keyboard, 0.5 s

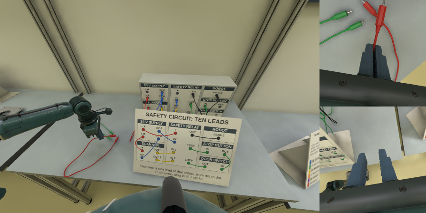R 441 224 186, 4 91 42, 100 -1 -7, 22. L -299 496 353, 5 100 3, 31 1 -95, 3. Base. Head 5 40. Camera 585, 0 64 77, 100 0 0

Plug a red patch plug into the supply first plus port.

L> a71 f28 s15 e9 x3
